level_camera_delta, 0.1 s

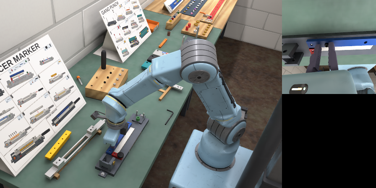R -28 818 738, 0 100 0, 26 0 97, 19. Base. Camera 1717, 5 62 78, 100 -9 0

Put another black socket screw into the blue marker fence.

R502495502500500499500 B500500500
